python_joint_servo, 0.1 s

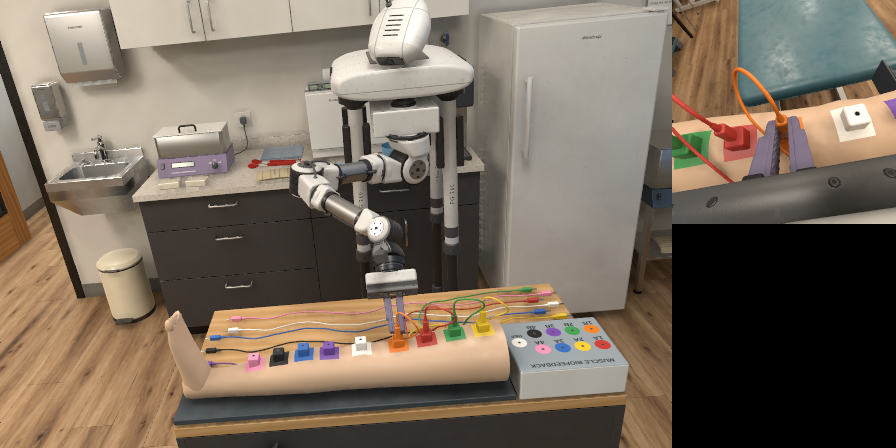R joints 65 98 -95 104 -122 47 56, 899 -109 1012, 76 2 -64, 1 -100 -1, 11. Torso joints 664. Base. Camera 1872 -174 1712, -91 -4 -42, 0 100 -9
arm.servo_j([1.126, 1.714, -1.653, 1.807, -2.130, 0.825, 0.973])
arm.gripper.move(0.011)
torso.move(0.664)
base.move(0.000, 0.000, 0.000)

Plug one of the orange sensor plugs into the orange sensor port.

arm.servo_j([1.128, 1.708, -1.656, 1.809, -2.139, 0.821, 0.976])
arm.gripper.move(0.025)
